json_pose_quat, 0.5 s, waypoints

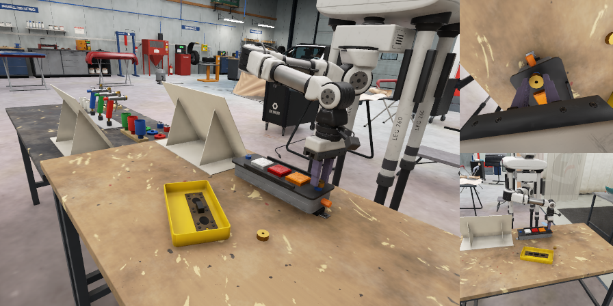R 599 140 96, 0 0 -100, 98 -18 0, 27. Base. Camera 1222 463 407, -63 -69 -36, -75 65 6
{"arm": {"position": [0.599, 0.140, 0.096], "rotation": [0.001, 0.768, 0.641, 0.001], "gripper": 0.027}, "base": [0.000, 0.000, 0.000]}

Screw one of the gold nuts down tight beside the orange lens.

{"arm": {"position": [0.599, 0.140, 0.095], "rotation": [0.000, 0.994, 0.107, 0.004], "gripper": 0.022}}
